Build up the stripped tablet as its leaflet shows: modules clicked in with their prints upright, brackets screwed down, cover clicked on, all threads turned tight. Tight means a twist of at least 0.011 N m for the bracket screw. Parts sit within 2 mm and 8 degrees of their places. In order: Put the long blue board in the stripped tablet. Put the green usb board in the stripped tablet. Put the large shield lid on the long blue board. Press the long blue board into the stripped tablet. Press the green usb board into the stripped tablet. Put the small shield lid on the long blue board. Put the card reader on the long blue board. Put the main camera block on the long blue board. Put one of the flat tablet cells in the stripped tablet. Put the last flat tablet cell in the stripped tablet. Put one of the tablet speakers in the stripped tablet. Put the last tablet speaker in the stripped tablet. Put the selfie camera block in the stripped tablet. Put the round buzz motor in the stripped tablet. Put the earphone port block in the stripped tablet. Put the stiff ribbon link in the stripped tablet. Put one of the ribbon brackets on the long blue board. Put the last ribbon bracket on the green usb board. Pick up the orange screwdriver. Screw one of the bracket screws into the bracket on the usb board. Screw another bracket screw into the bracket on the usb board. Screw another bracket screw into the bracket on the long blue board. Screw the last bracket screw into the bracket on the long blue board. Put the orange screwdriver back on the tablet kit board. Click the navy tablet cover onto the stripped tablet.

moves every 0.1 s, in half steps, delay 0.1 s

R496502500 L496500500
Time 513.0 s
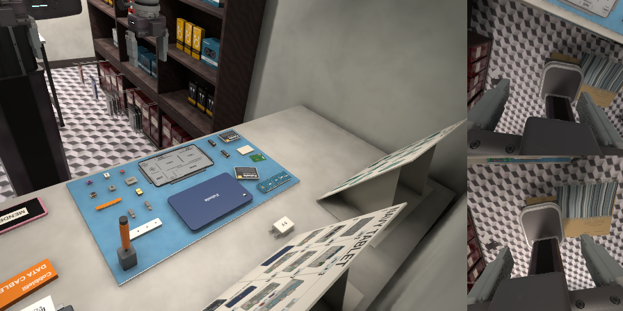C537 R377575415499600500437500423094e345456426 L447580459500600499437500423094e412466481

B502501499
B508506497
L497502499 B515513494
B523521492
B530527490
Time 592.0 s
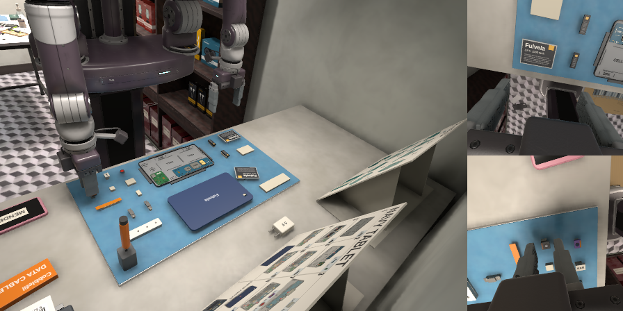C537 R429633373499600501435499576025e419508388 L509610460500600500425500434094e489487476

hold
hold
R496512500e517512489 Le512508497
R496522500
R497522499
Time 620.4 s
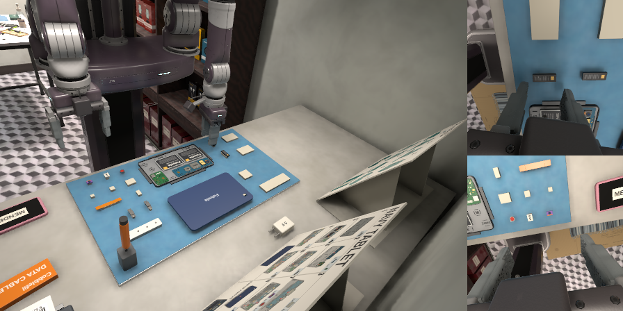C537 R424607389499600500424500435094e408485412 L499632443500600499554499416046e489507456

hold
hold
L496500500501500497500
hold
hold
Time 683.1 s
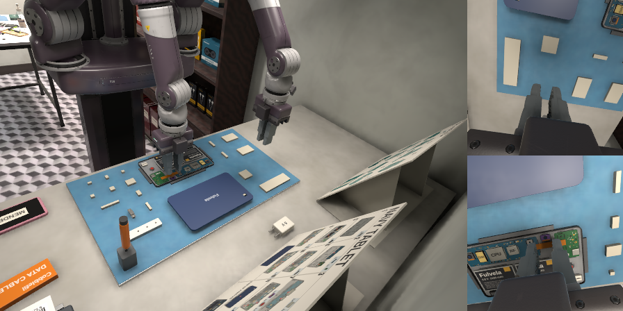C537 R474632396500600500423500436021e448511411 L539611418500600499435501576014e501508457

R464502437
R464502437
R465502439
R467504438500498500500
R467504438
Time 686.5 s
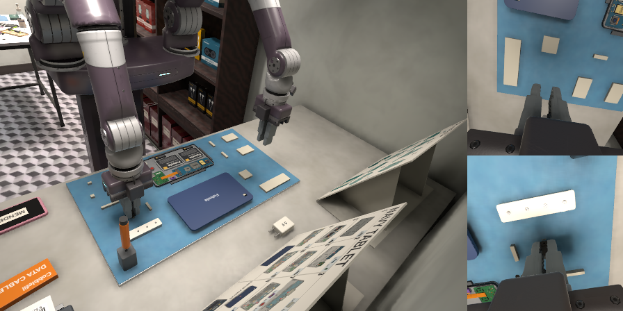C537 R457637361499600501424500435008e435518386 L540611418500600499435501576014e501508457

R510472534
R519484562
R527494582500500500500
R529500593
R530500595
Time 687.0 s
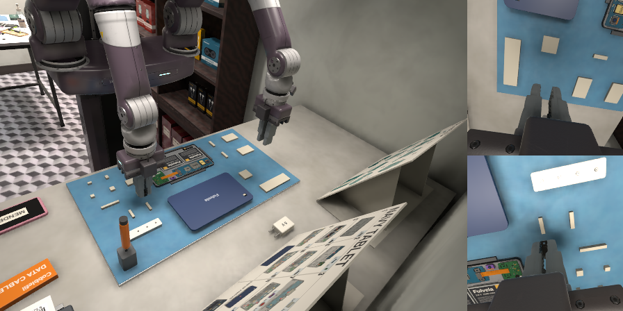C537 R462632376499600500424499435008e438511395 L540611418500600500435501576014e501508457

R527502590
R522514574
R516524554
R507528529
R501524509
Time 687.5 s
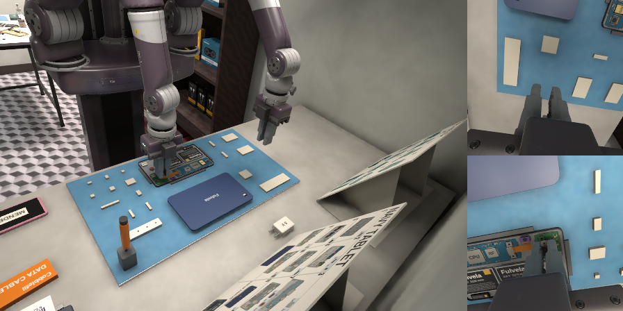C537 R469635395499600500424499435008e446511407 L540611418501600499435501576014e501508457

R497514502
hold
hold
hold
hold
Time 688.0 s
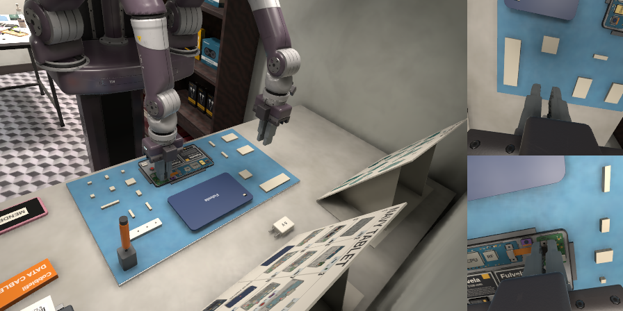C537 R469638395499600501424500435008e448514407 L540611418501600499435501576014e501508457

R497504499500502500500
R496506498
hold
R496502500
hold
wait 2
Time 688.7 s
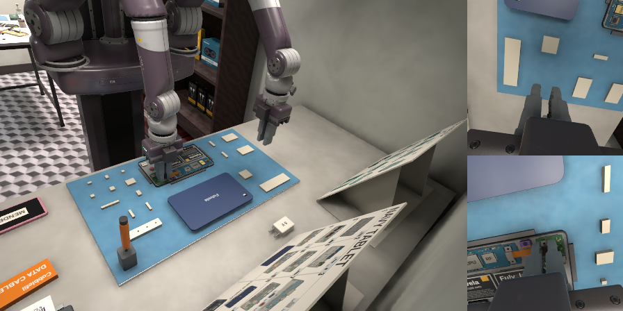C537 R469638395499600500423499436008e448514407 L540611418501600499435501576014e501508457

R498500501500502500506
hold
hold
R496500500
hold
hold
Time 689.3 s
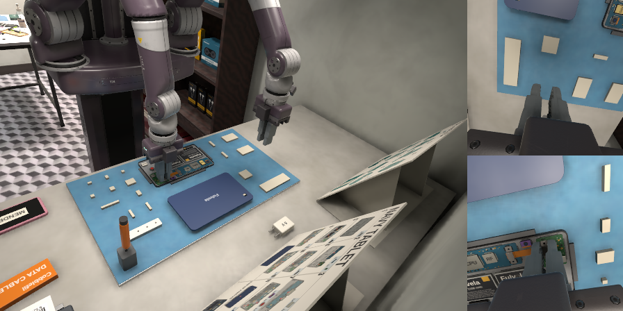C537 R469638395499600500423499437012e448514407 L540611418500600499435501576014e501508457

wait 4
R497498499
R497494499
R496494500499500498486
hold
hold
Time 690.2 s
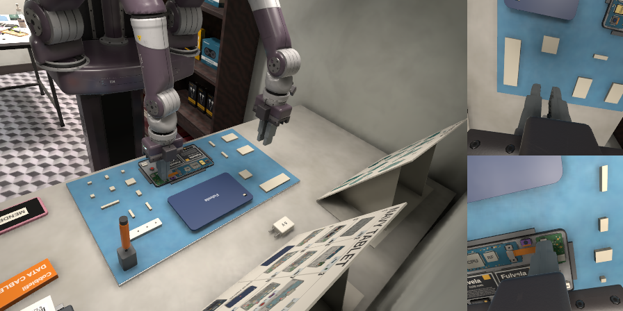C537 R469637395499600500423499437000e448513407 L540611418500600499435501576014e501508457

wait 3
R498502501
R498508501
R496508500
hold
R496506500
R498506504
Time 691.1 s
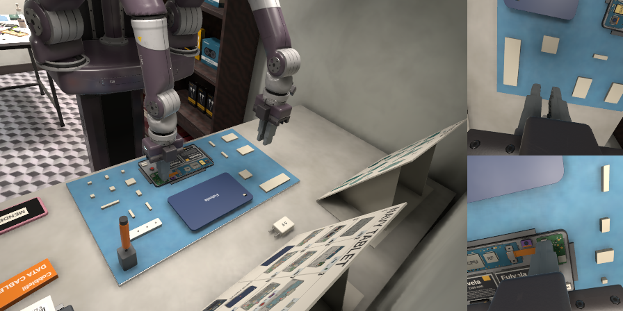C537 R469638395499600500423499437000e448514407 L540611418501600499435501576014e501508457

hold
hold
R496506505
R493506504
hold
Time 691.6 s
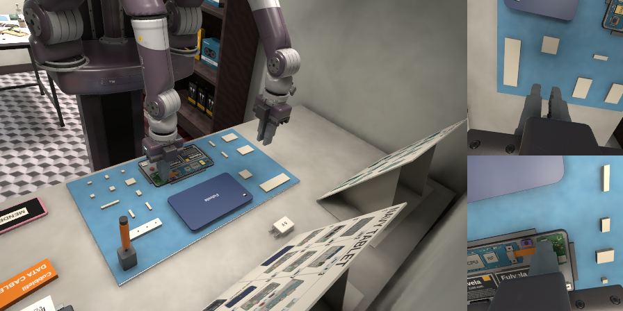C537 R469638395499600500423499437000e448514408 L539611417501600499435501576014e502508457

hold
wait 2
R496506500
R498506497
hold
hold
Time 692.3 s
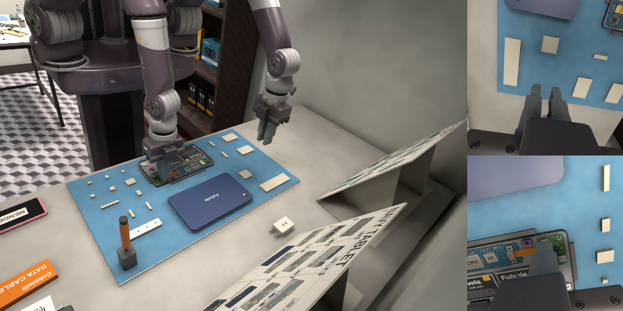C537 R469638395499600500423499437000e448514407 L540611418501600499435501576014e501508457

R493504497
hold
R492504498
hold
R492504503
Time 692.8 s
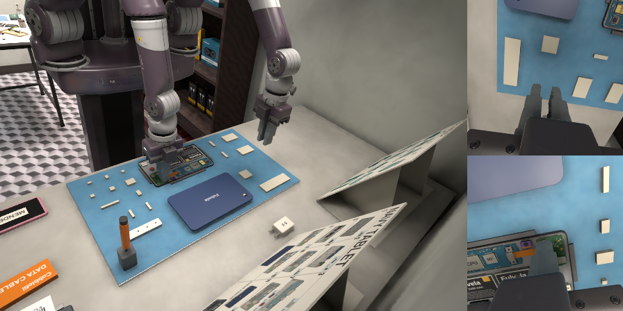C537 R469638395499600500422500437000e448514407 L540611418500600499435501576014e501508457

R492504505
hold
hold
hold
R492500505e517506496 L496496500
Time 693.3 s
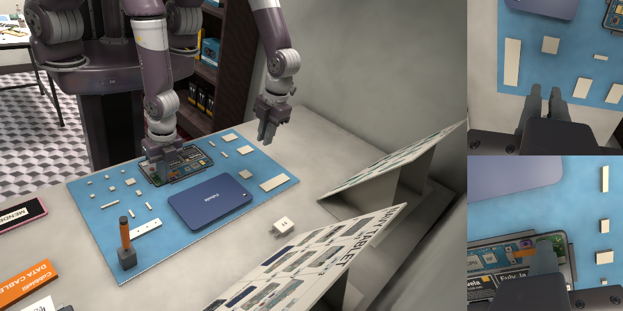C537 R469638395500600500422500437000e448514407 L540611417501600499435501576014e501508457

R493488504e517494496 L496484500
R496470500e511478498 L496468500
R496456500e507464500 L497456502e510478501
R496446500e507456500 L496444500e512466500
R498444501e506454501 L496442500e512462497
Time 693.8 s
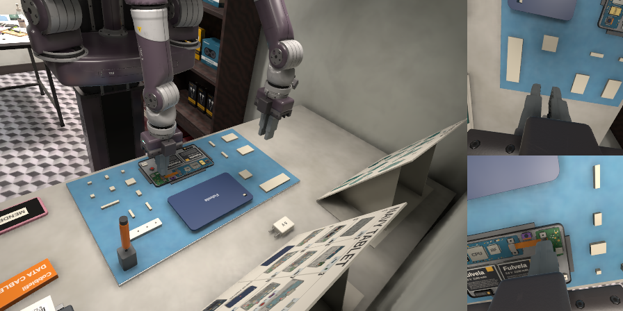C537 R468632396499600500423499437000e449507407 L540604418500600499435501576014e501501457

R497446499e506456501 L496446500e514464496
R497454499e507464500 L496454500e516470495
R497466499e512474497 L496468500e516478492
R496484500 L496484500e518496491
hold
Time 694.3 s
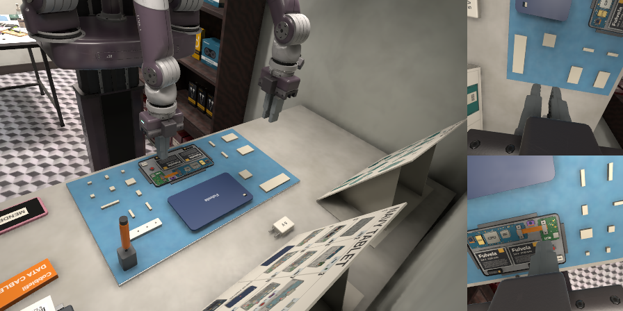C537 R468618396499600500423499437000e448494407 L539591418501600499435501576014e501488457

hold
hold
L497498502
R496500500500498500540
R493502485500496500500
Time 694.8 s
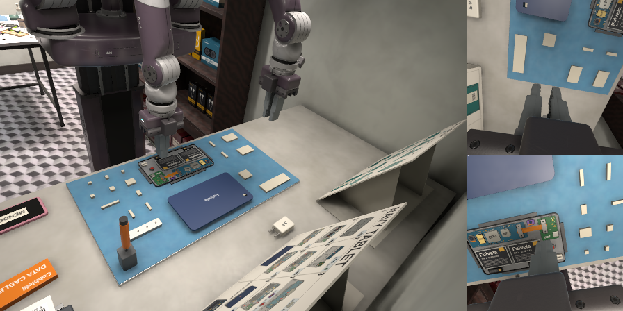C537 R468618395499600500423499437000e449493407 L540590418501600499435501576014e501487457

R488502463502492499500
R481502434502488499500
R474504412500484500500
R472504401500482500500
R472504399500480500500
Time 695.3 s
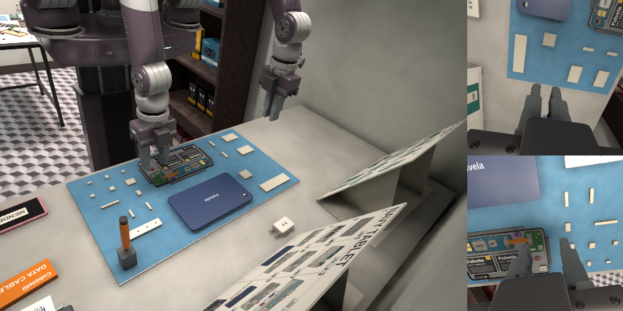C537 R465619382499600501429500430040e444495398 L540590418500600499435501576014e501487457

R472504399498480501500
R471504400497480499500
R471504400497480499500
R471504400498480501500
R473504408498482501500
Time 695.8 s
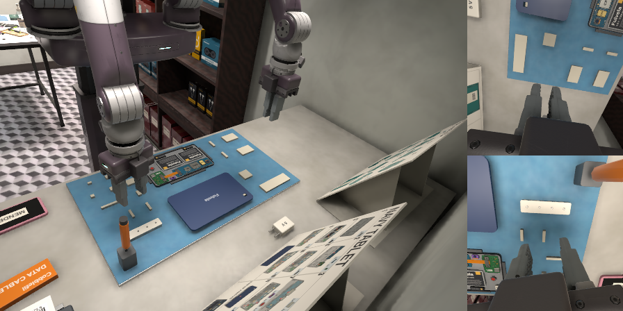C537 R459620355500600501443501418040e435502383 L540590418501600499435501576014e501487457

R477502420498486501500
R481502441498490501500
R486502464497492499500
R494500483
R495500496
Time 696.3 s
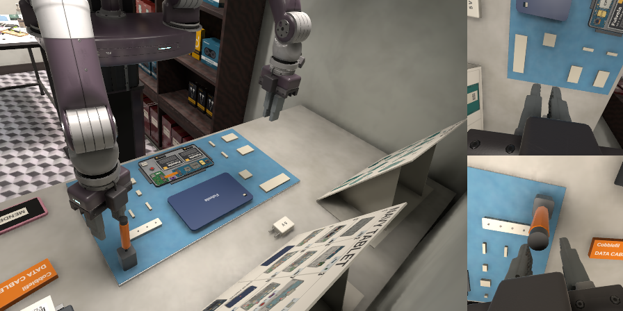C537 R454620336499600501454501411040e430509375 L540590417501600499435501576014e501487457

R496500500500500500500
hold
hold
hold
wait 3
R495500503
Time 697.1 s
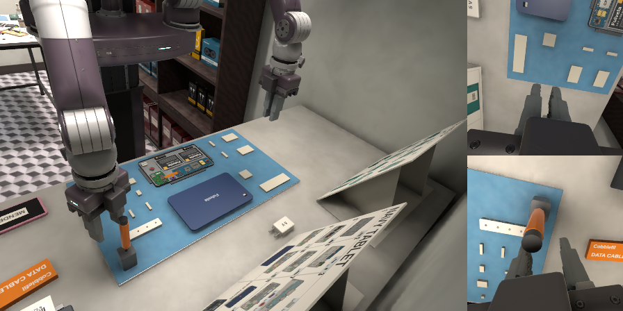C537 R454620335499600501454500411040e429509375 L540590418501600499435501576014e501487457

hold
hold
R508504495
R521508489501500502500
R529510486499500503500
